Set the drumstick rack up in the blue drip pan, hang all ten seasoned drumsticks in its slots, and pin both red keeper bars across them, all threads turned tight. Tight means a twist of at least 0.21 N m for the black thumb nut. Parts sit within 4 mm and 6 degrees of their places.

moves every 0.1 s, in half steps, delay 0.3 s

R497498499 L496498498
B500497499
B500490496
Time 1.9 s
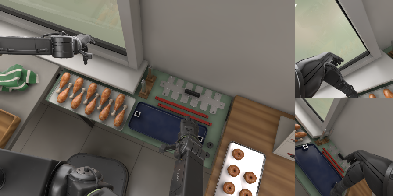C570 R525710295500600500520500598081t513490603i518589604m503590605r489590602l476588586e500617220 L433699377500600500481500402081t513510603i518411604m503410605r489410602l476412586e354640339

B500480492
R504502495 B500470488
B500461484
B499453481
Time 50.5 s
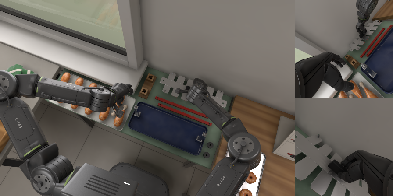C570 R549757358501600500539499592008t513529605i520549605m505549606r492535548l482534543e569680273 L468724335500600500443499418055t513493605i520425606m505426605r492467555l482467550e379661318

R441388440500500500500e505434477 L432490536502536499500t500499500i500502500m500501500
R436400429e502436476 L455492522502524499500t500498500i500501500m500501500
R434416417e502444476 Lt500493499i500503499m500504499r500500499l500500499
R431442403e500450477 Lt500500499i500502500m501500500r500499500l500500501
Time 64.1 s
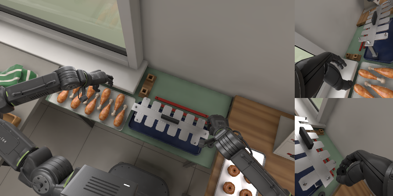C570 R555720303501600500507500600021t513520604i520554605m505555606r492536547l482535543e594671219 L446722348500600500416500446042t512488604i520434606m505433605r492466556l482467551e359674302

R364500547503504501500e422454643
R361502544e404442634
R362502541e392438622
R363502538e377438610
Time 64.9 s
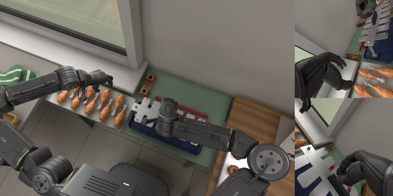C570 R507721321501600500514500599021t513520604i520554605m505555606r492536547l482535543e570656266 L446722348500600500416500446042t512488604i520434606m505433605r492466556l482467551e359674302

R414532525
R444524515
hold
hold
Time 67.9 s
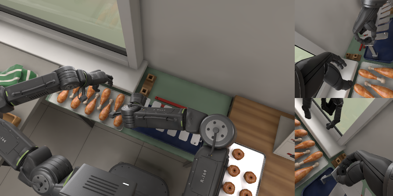C570 R480732330501600501514499599021t513520604i520554605m505555606r492536547l482535543e544660284 L446722348500600500416500446042t512488604i520434606m505433605r492466556l482467551e359674302

Rt500499500i500502500m500502500
Rt500498500i500502500m500502500
Rt500498500i500503500m500503500
Rt500493500i500509500m500508500r500499502l500499502
Ri500510500m500509500r500498505l500498504
Rt500496500r500500504l500499503
Ri499503500r500500502
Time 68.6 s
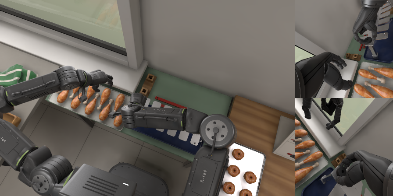C570 R480731330501600501514499599028t513517605i521557606m505558606r492536547l482535543e544660284 L446722348500600500416500446042t512488604i520434606m505433605r492466556l482467551e359674302

Rr500500502l500500501
Rr500500503
R501484497l500500501e499486496
R505454496r500500502l501500501e504470488
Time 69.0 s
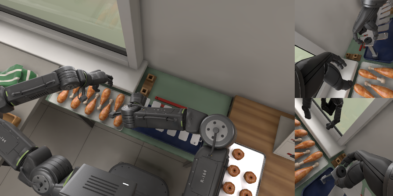C570 R480731330501600501514499599042t513512605i520566606m506567606r492535551l482533546e544660284 L446722348500600500416500446042t512488604i520434606m505433605r492466556l482467551e359674302

R524438490500498500500l501500501e525458474
R562442477500496500500l500500501
R598462466500494500500r500499501l500500501
R621480459500494500500l500500501
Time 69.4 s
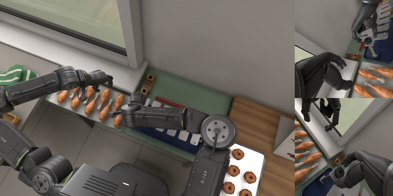C570 R480728330501600501514499599043t513512605i520566606m506567606r492535554l482533548e544658284 L446722348500600500416500446042t512488604i520434606m505433605r492466556l482467551e359674302

R631492457498494501500l500500501e613494415
R631496455498494501500l500500501
R631498455497494499500
R631496455499494498500
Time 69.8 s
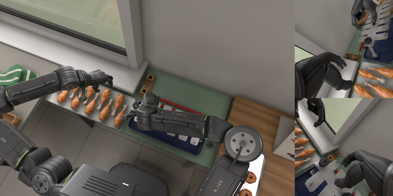C570 R495721325500600501511499599043t513512605i520566606m506567606r492534555l482533549e558653275 L446722348500600500416500446042t512488604i520434606m505433605r492466556l482467551e359674302

R632498455499492498500e591520378
R632498453e581522371
R631498451500492500500e570526364
R628498448500494500500
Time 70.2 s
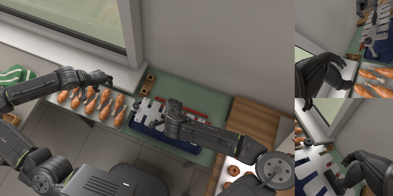C570 R517721318500600501507499600043t513512605i520566606m506567606r492534556l482533550e576654258 L445722348500600500416501446042t512488604i520434606m505433605r492466556l482467551e359674302

R627498444500492500500
R623500441497494499500
R623500439497494499500
R621502440499494498500
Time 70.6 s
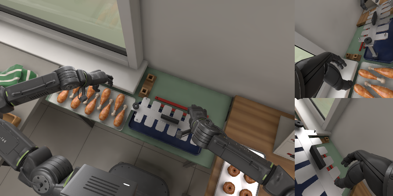C570 R539721310500600501502499600043t513512605i520566606m506567606r492534556l482533550e588659235 L446722348500600500416500446042t512488604i520434606m505433605r492466556l482467551e359674302

R611520441500494500500
R588554449499494498500
R559590461
R526614476
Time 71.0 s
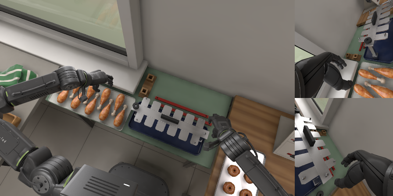C570 R557721302500600501499499600043t513512605i520566606m506567606r492534556l482533550e593668212 L446722348500600500416500446042t512488604i520434606m505433605r492466556l482467551e359674302

R503628484e503532508 Le501500502
R489632491e506530523
R484628491
R485614493
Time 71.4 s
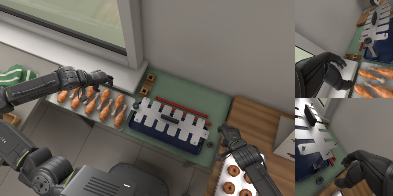C570 R569735295500600501497499600043t513512605i520566606m506567606r492534556l482533550e593677201 L446722347500600500416500446042t512488604i520434606m505433605r492466556l482467551e359674302

R489588493
R492554494
hold
hold
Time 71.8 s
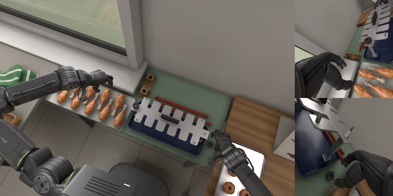C570 R567756293501600500497500600043t513512605i520566606m506567606r492534556l482533550e594682205 L446722348500600500416500446042t512488604i520434606m505433605r492466556l482467551e359674302

hold
hold
hold
hold
hold
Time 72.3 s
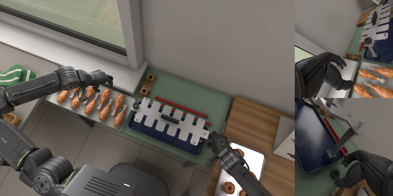C570 R566761293501600501497499600043t513512605i520566606m506567606r492534556l482533550e594684208 L446722348500600500416500446042t512488604i520434606m505433605r492466556l482467551e359674302

hold
R498498501
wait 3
R499520498501500502500
R499540498499498503500
R499552498
R499546498
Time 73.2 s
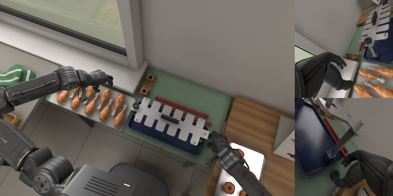C570 R566761293501600501497499600043t513512605i520566606m506567606r492534556l482533550e594684208 L446722348500600500416500446042t512488604i520434606m505433605r492466556l482467551e359674302

R499530498
hold
hold
hold
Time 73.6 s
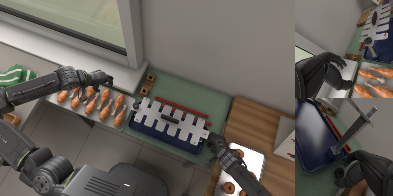C570 R566768293500600500496500600043t513512605i520566606m506567606r492534556l482533550e594686212 L446722348500600500416500446042t512488604i520434606m505433605r492466556l482467551e359674302

Rt500503500i500497500m500496500
Rt500505500i500495500m500494500
Rt500505500i500494500m500494500
Rt500505500i500494500m500494500
